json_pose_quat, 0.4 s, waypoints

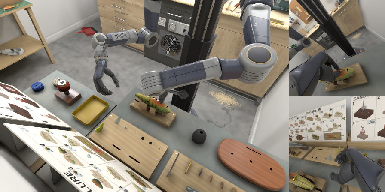R 482 -181 986, 0 75 -67, 100 0 0, 38, tips 15 20 124, 21 73 125, 4 73 125, -13 74 121, -28 76 110. L 413 39 979, -2 -1 -100, 98 20 -2, 0, tips 15 -41 124, 16 -53 125, 7 -45 64, -10 -43 57, -22 -42 52. Base. Camera 878 237 1569, -56 -35 -75, -55 84 2
{"right": {"position": [0.482, -0.181, 0.986], "rotation": [0.288, -0.646, -0.645, -0.289], "gripper": 0.038, "thumb": [0.015, 0.020, 0.124], "index": [0.021, 0.073, 0.125], "middle": [0.004, 0.073, 0.125], "ring": [-0.013, 0.074, 0.121], "little": [-0.028, 0.076, 0.110]}, "left": {"position": [0.413, 0.039, 0.979], "rotation": [0.006, -0.634, -0.773, 0.009], "gripper": 0.000, "thumb": [0.015, -0.041, 0.124], "index": [0.016, -0.053, 0.125], "middle": [0.007, -0.045, 0.064], "ring": [-0.010, -0.043, 0.057], "little": [-0.022, -0.042, 0.052]}, "base": [0.000, 0.000, 0.000]}

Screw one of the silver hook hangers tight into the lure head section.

{"right": {"ring": [-0.012, 0.073, 0.121]}, "left": {"position": [0.414, 0.039, 0.981], "rotation": [0.009, -0.424, -0.905, 0.020], "gripper": 0.002, "thumb": [0.015, -0.033, 0.124], "index": [0.015, -0.060, 0.125], "middle": [0.007, -0.045, 0.065], "ring": [-0.010, -0.042, 0.058], "little": [-0.022, -0.041, 0.053]}}
